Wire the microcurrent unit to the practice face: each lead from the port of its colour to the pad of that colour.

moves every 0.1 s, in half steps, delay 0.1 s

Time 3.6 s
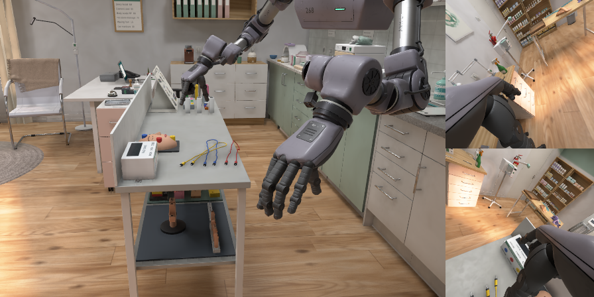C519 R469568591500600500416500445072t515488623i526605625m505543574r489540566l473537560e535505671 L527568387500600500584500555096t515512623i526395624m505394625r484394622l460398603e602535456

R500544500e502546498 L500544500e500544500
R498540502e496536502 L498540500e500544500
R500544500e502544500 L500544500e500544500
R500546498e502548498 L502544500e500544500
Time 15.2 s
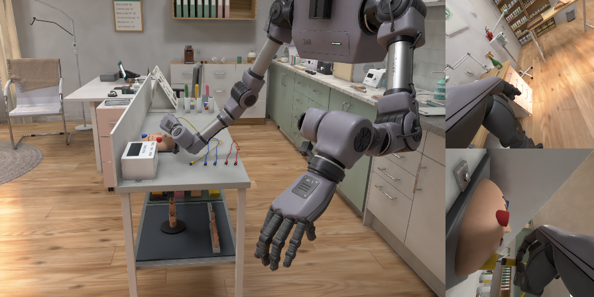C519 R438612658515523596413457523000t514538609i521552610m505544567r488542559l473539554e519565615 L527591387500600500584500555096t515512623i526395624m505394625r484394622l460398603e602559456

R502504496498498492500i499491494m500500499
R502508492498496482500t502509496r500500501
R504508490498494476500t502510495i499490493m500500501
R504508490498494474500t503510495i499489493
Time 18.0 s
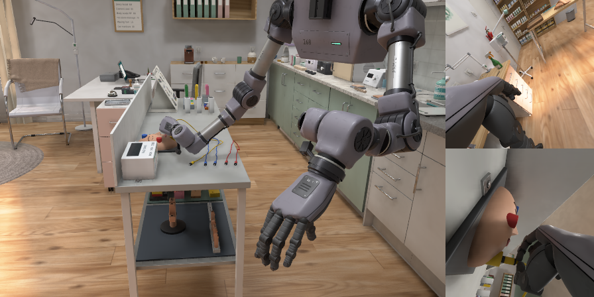C519 R438614656515521597406473520000t514539608i521552610m505545564r488543556l472540551e521566615 L527591387500600500584500555096t515512623i526395624m505394625r484394622l460398603e602559456

Rt501492500i501510499m500499510r500497509l500499506
Rt501490500i501511500l500500506
Rt501490501i501510501m500500505r500499505l500499504
Rt500496501i500504501m500500502r500500502
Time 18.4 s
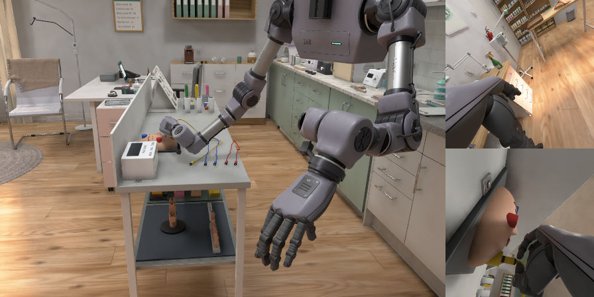C519 R438614656515521597406473520003t515534608i522560609m505544572r489540564l473539557e521566616 L527591387500600500584500555096t515512623i526395624m505394625r484394622l460398603e602559456

Rt500499500
R500500498t500501500i500499500
R498498486
R498492472
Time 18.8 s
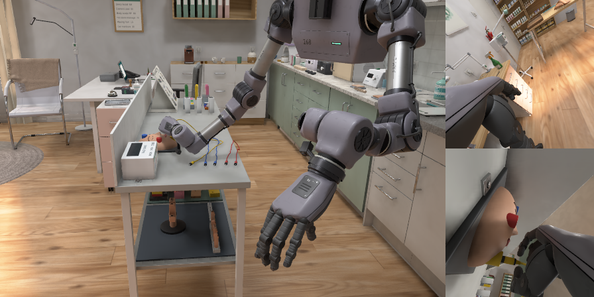C519 R438614656515521597406473520009t516529608i522563610m505544574r489540566l473537559e521566616 L527591387500600500584500555096t515512623i526395624m505394625r484394622l460398603e602559456

R506480458496500502500
R516470448490502504500
R531472438470504510500
R541478430452508516500
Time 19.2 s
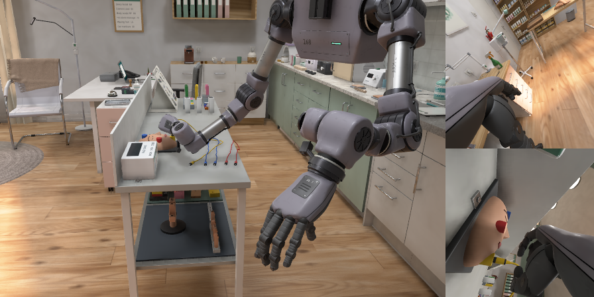C519 R439610646515527595407472522009t516530608i522563609m505544574r489540566l473537559e524567615 L527591387500600500584500555096t515512623i526395624m505394625r484394622l460398603e602559456

R547488430442510518500
R549498432440512519500
R547506438442512518500
R549514440440512519500
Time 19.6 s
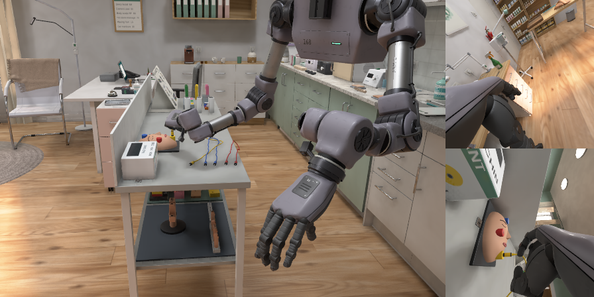C519 R449609632514564575412473540009t516530608i522563609m505544574r489540566l473537559e536570617 L527591387500600500584500555096t515512623i526395624m505394625r484394622l460398603e602559456

R550518444440512519500
R548524448440512519500
R548528450438512521500
R546534454440510521500
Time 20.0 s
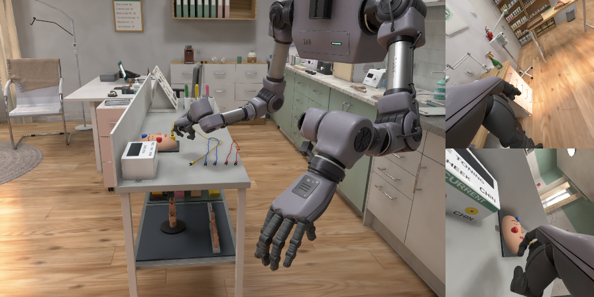C519 R459615618508591540420482557009t516530608i522563609m505544574r489540566l473537559e547571620 L527591387500600500584500555096t515512623i526395624m505394625r484394622l460398603e602559456

R544540460440510519500
R542544462440510519500
R534544472446510516500
R526544480454508514500
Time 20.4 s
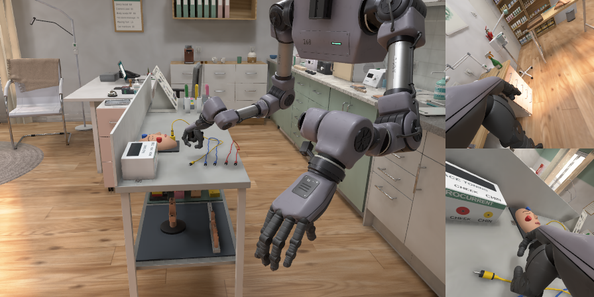C519 R467623608496600500426497567009t516530608i522563609m505544574r489540566l473537559e559569627 L527591387500600500584500555096t515512623i526395624m505394625r484394622l460398603e602559456

R514538490468506510500
R508530496482504506500
R502516498
R502506500496500502500
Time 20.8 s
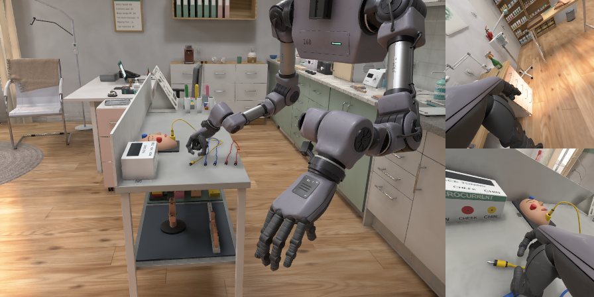C519 R470630605489598481429506570009t516530608i522563609m505544574r489540566l473537559e565566632 L527591387500600500584500555096t515512623i526395624m505394625r484394622l460398603e602559456

R500500500
hold
hold
hold
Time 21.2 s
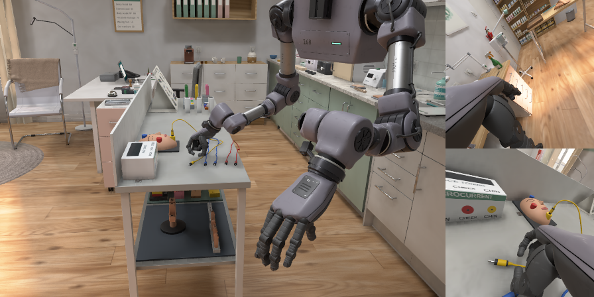C519 R470630605489597480428506570009t516530608i522563609m505544574r489540566l473537559e566566633 L527591387500600500584500555096t515512623i526395624m505394625r484394622l460398603e602559456

R490512492502498498500
R484524486
R484530486502498500500
R492530494
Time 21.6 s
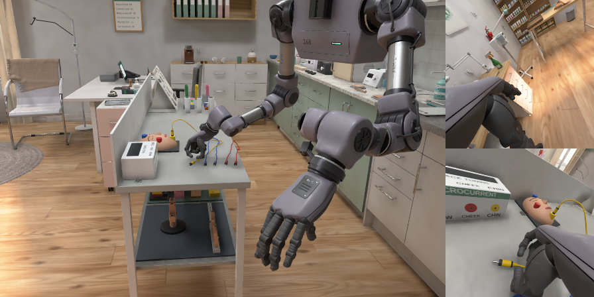C519 R467633603490597480428506569009t516530608i522563609m505544574r489540566l473537559e564567630 L527591387500600500584500555096t515512623i526395624m505394625r484394622l460398603e602559456

R500526500
R500518500
R500508500
hold
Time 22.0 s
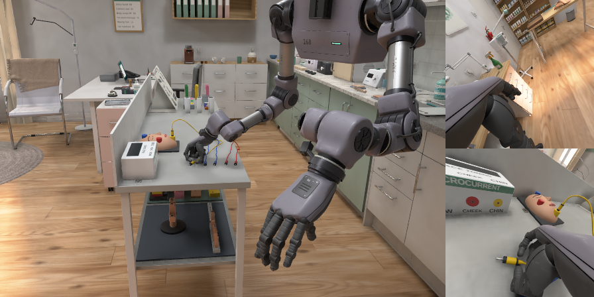C519 R467638603489598481427506569008t516530608i522563609m505544574r489540566l473537559e563569627 L527591387500600500584500555096t515512623i526395624m505394625r484394622l460398603e602559456

hold
Rt500503500i500497500
R500500500t500504500i500496500
hold
Rt500503500i500496500
R500500500t500503500i500496500
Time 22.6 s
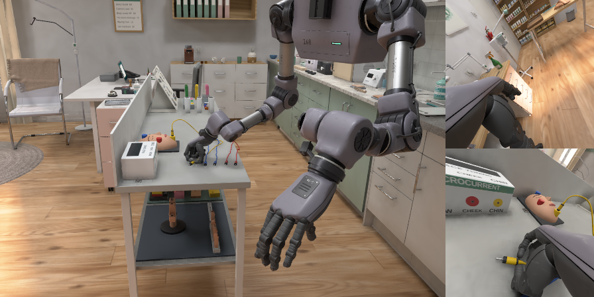C519 R467638603489598481428506569004t516533608i522559609m505544574r489540566l473537559e563569627 L527591387500600500584500555096t515512623i526395624m505394625r484394622l460398603e602559456

Ri500496500
Rt500503500i500496500
Rt500499500i500500501
Rt500501499i500499499
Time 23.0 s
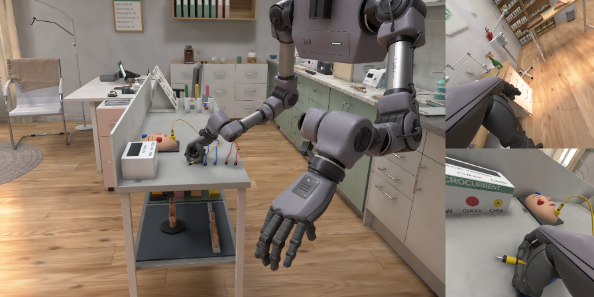C519 R467638603489598481428506569000t516535608i522555609m505544574r489540566l473537559e563569627 L527591387500600500584500555096t515512623i526395624m505394625r484394622l460398603e602559456

R500500500t501504498i500497497m500500497r500500497l500500498
R500492500t501507497i500493496
R500484500t501505498i500495498m500500497r500500497l500500497
R500470500500504498500t500505498i499495498m500500497r500500497
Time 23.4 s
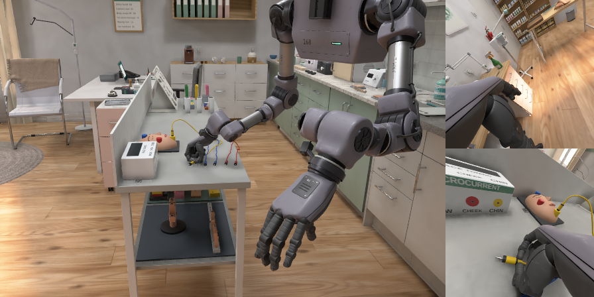C519 R467637603489598481428506569000t516537607i522554608m505544572r489540564l473537558e563569627 L527591387500600500584500555096t515512623i526395624m505394625r484394622l460398603e602559456

R498458500498510498500t501505498i500494497m500500497l500500498
R492452498494526496500t501506498m500500497r500500497l500500498
R490454498492544494500m500500497r500500497l500500498
R486462496490556492500t501507497i499493496m500500497l500500498
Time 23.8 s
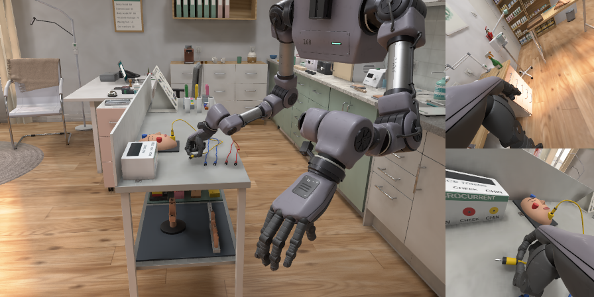C519 R467630603489597480434508574000t515537607i521553609m505544568r489540561l473537555e562568629 L527591387500600500584500555096t515512623i526395624m505394625r484394622l460398603e602559456

R482472496488562492500t501508497i499492496m500500497r500501497l500501498
R478480496488566490500m500500497l500501498
R474490496488566490500i499492495
R470500494488564490500t503508496m500501498r500501499l500501499
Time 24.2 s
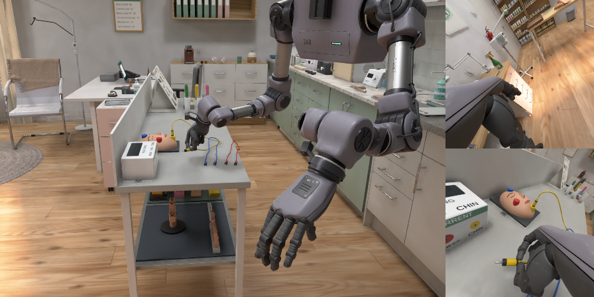C519 R463624603485596477470518594000t514538607i521553609m505544565r488541557l473538553e553570623 L527591387500600500584500555096t515512623i526395624m505394625r484394622l460398603e602559456

R468508496490564490500
R462514496490560490500
R460518494492550492500i499491495r500501499l500501499
R464522494494536494500
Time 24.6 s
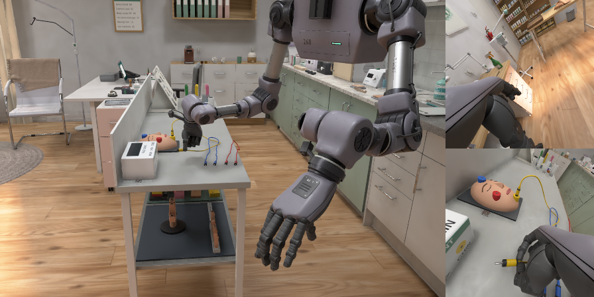C519 R456625602481595477514526595000t514538607i521553609m505545563r488542556l473539552e539571617 L527591387500600500584500555096t515512623i526395624m505394625r484394622l460398603e602559456

R472520496496522496500
R482514498498510498500t502506498i499494496
Ri499495497
R500502500500500500500t502503499i500496498
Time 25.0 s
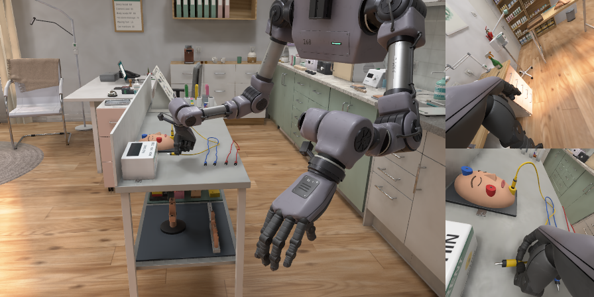C519 R450629601480595477533528590000t514538607i521552609m505545563r488543555l472540551e530570612 L527591387500600500584500555096t515512623i526395624m505394625r484394622l460398603e602559456

Rt502504499m500500501r500500501
R500500500l500500501
hold
R494500500
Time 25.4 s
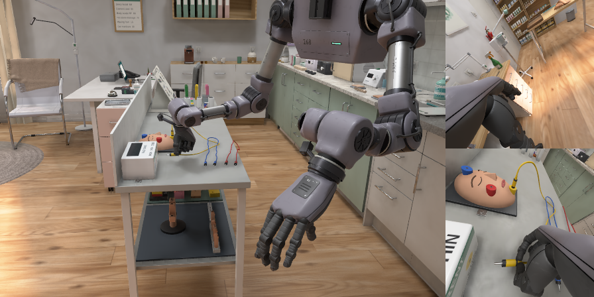C519 R450629601480595477533528590000t514538608i521553610m505545563r488543556l472540551e530570612 L527591387500600500584500555096t515512623i526395624m505394625r484394622l460398603e602559456

R480500500
R466500500
R458498498
R464498498
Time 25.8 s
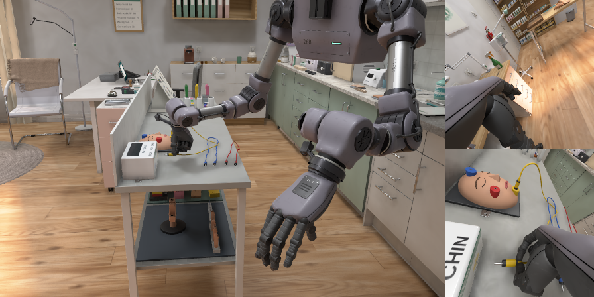C519 R447629601480595477533528590000t514538608i521553610m505545564r488543556l472540552e526569611 L527591387500600500584500555096t515512623i526395624m505394625r484394622l460398603e602559456

R476498498
R486500498
R492500500
R492500498
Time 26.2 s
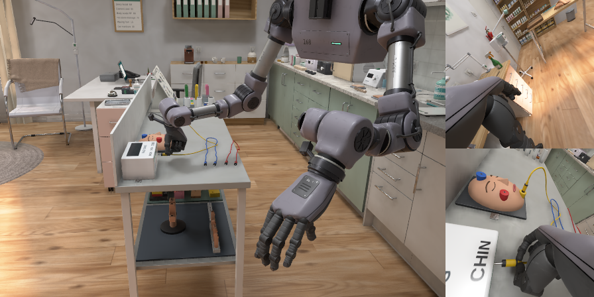C519 R441629601480595477533528590000t514538608i521553610m505545564r488543556l472540552e521567608 L527591387500600500584500555096t515512623i526395624m505394625r484394622l460398603e602559456

R492500498
R494500498
hold
Rt502505498i500495497r500499501
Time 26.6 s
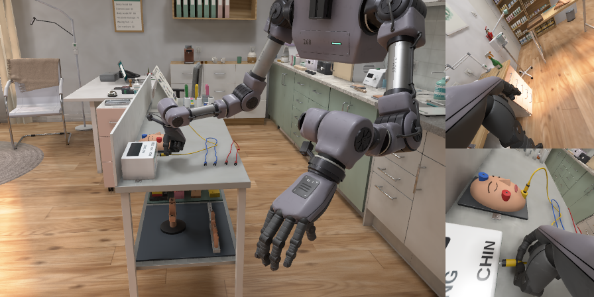C519 R440629601480595477533528590000t514538608i521553610m505545564r488543556l472540552e520567608 L527591387500600500584500555096t515512623i526395624m505394625r484394622l460398603e602559456

Rt502506497i500494496
Rt502507497i499493496r500500499l500500499
R496498498500496502500t502510495i499490493r500501500
R492498496502488504500t504515492i499485490
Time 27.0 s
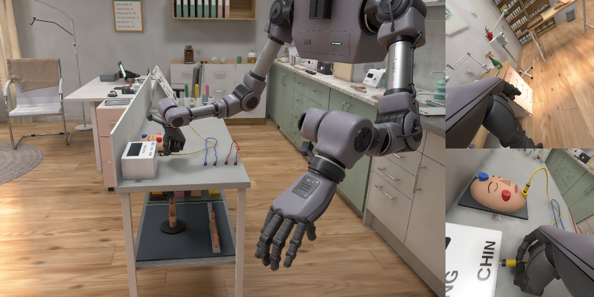C519 R440629601480595477533528590000t514538608i521553610m505545564r488542556l472540552e520567608 L527591387500600500584500555096t515512623i526395624m505394625r484394622l460398603e602559456

R492498494504480504500t505517490i499483487
R492496492506476504500m500500499r500500499
R490496490504478506500t504516491
R488494492i499482487
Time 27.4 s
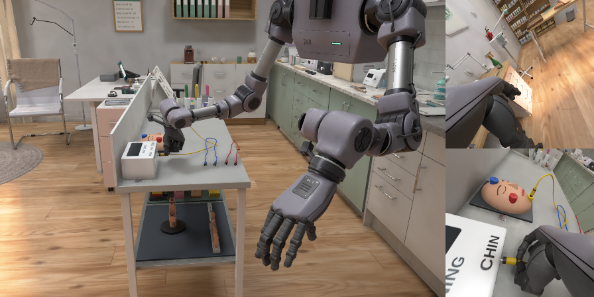C519 R439628600480596478520526594000t514540607i521554611m505545563r488543556l472540551e522568607 L527591387500600500584500555096t515512623i526395624m505394625r484394622l460398603e602559456

R486494494500494504500
R478490494
R474490492500498504500
R470488490
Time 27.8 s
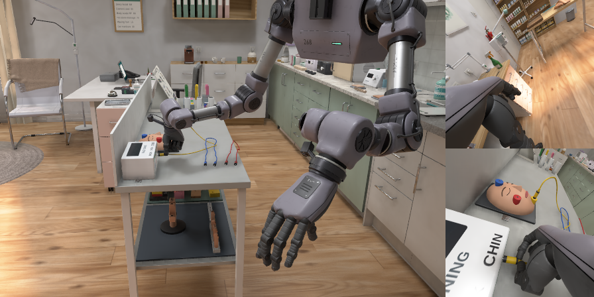C519 R438629600481595478516526595000t514541607i521554611m505545563r488543556l472540551e522568607 L527591387500600500584500555096t515512623i526395624m505394625r484394622l460398603e602559456

R468486490498498506500
R470488490
hold
R476490492500498502500
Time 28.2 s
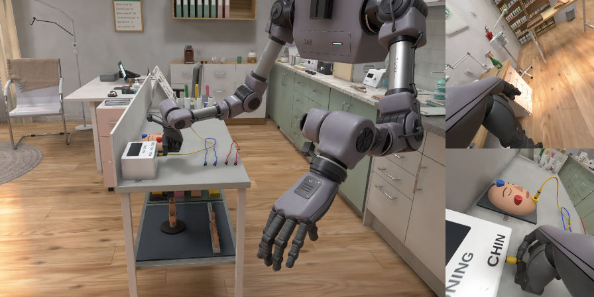C519 R437629600479595477516526595000t514541607i521555611m505545563r488543556l472540551e521567606 L528591387500600500584500555096t515512623i526395624m505394625r484394622l460398603e602559456

R482492494
R492496496500498500500
R498498496
R498498496500498498500
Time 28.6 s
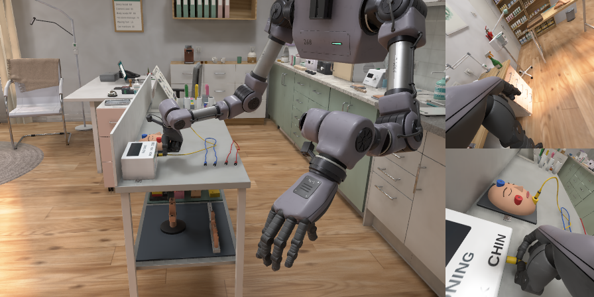C519 R437629600480595478516526595000t514541607i521554611m505545563r488543556l472540551e521567606 L527591387500600500584500555096t515512623i526395624m505394625r484394622l460398603e602559456

hold
hold
R498500498500500500500
hold
